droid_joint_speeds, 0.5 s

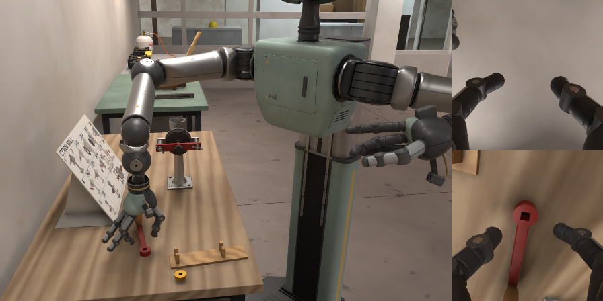R joints 89 23 -111 79 -69 3 158, 578 -142 62, 0 0 -100, 98 -19 0, 51, tips 0 -35 145, 23 100 132, 0 33 147, -23 101 131. L joints 103 119 -87 122 -34 37 -18, 450 421 441, 72 -63 -29, 68 72 12, 46, tips 0 32 145, 23 -103 129, 0 -31 146, -23 -103 129. Torso joints 716. Base. Camera 1074 724 696, -64 -68 -36, -73 69 1

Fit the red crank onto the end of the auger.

[-0.12, -0.05, -0.08, -0.11, 0.14, -0.04, -0.04, 0.65, 0.000, 0.008, 0.001, 0.000, 0.001, -0.001, 0.000, -0.004, -0.001, 0.000, 0.000, 0.000, 0.00, 0.00, -0.01, 0.00, 0.01, 0.00, -0.01, 0.63, 0.000, 0.000, 0.000, 0.000, 0.000, 0.000, 0.000, 0.000, 0.000, 0.000, 0.000, 0.000, 0.005, 0.000, 0.000, 0.000]
